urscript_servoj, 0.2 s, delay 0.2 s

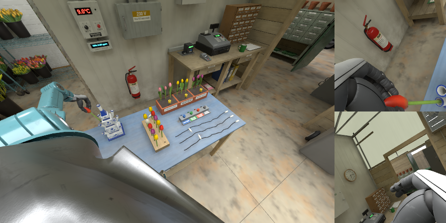R joints 95 50 -38 126 -127 79 -61, 435 -153 854, 57 79 -22, 81 -51 27, 96, tips 15 -12 123, 21 106 124, 4 106 125. L joints -3 55 51 40 51 -65 -35, 200 782 219, -14 -12 -98, -82 -55 18, 19, tips 15 -29 125, 21 -63 125, 4 -63 125. Torso joints 522. Base. Head 34 49. Camera 83 44 777, 55 37 -75, 56 -83 0
servoj([1.6659, 0.8762, -0.6577, 2.1992, -2.2096, 1.3704, -1.0711]) # right
rq_move(0) # right
set_thumb([0.015, -0.012, 0.123]) # right
set_index([0.021, 0.106, 0.124]) # right
set_middle([0.004, 0.106, 0.125]) # right
servoj([-0.0481, 0.9628, 0.8832, 0.7016, 0.8915, -1.1386, -0.6178]) # left
rq_move(205) # left
set_thumb([0.015, -0.029, 0.125]) # left
set_index([0.021, -0.063, 0.125]) # left
set_middle([0.004, -0.063, 0.125]) # left
set_torso([0.522])
set_base([0.000, 0.000, 0.0000])
set_head([0.5990, 0.8489])

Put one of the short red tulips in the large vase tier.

servoj([-0.0472, 0.9624, 0.8827, 0.6986, 0.8924, -1.1372, -0.6204]) # left
rq_move(189) # left
set_thumb([0.015, -0.025, 0.125]) # left
set_index([0.021, -0.066, 0.125]) # left
set_middle([0.004, -0.066, 0.125]) # left
